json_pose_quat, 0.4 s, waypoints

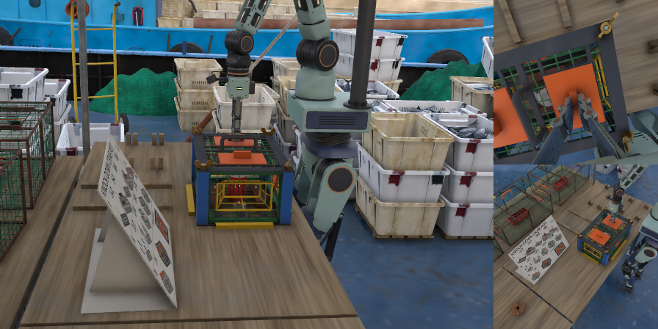R 308 173 186, 0 0 -100, 0 -100 0, 11. Base. Camera 508 2008 681, -12 -94 -31, -99 11 4
{"arm": {"position": [0.308, 0.173, 0.186], "rotation": [0.001, 1.000, 0.000, -0.002], "gripper": 0.011}, "base": [0.000, 0.000, 0.000]}

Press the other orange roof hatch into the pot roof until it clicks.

{"arm": {"position": [0.309, 0.173, 0.191], "gripper": 0.022}}
